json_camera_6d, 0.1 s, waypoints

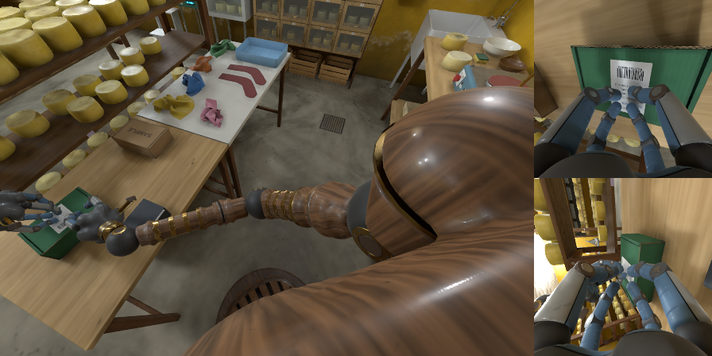R -643 126 707, -83 -19 52, -13 98 16, 28, tips 0 -24 179, 24 0 179, 0 24 179, -24 0 179. L -822 136 750, 16 27 95, 29 91 -30, 23, tips 0 26 182, 17 0 179, 0 -17 178, -23 -1 181. Base. Camera 814, 1 -55 -84
{"right": {"position": [-0.643, 0.126, 0.707], "rotation": [0.539, -0.063, 0.840, -0.127, 0.980, 0.156], "gripper": 0.028, "thumb": [0.000, -0.024, 0.179], "index": [0.024, 0.000, 0.179], "middle": [0.000, 0.024, 0.179], "ring": [-0.024, 0.000, 0.179]}, "left": {"position": [-0.822, 0.136, 0.750], "rotation": [0.945, -0.319, -0.067, 0.286, 0.909, -0.303], "gripper": 0.023, "thumb": [0.000, 0.026, 0.182], "index": [0.017, 0.000, 0.179], "middle": [0.000, -0.017, 0.178], "ring": [-0.023, -0.001, 0.181]}, "base": [0.000, 0.000, 0.000]}

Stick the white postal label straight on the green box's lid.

{"right": {"position": [-0.603, 0.047, 0.723], "rotation": [0.626, -0.040, 0.779, -0.068, 0.992, 0.105], "gripper": 0.029, "thumb": [0.000, -0.023, 0.179], "index": [0.023, 0.000, 0.179], "middle": [0.000, 0.024, 0.179], "ring": [-0.024, 0.000, 0.179]}, "left": {"position": [-0.807, 0.145, 0.745], "rotation": [0.945, -0.318, -0.073, 0.283, 0.910, -0.303], "gripper": 0.016, "thumb": [0.000, 0.019, 0.179], "index": [0.018, 0.000, 0.179], "middle": [0.000, -0.018, 0.179], "ring": [-0.017, 0.000, 0.179]}, "base": [0.000, 0.000, 0.000]}
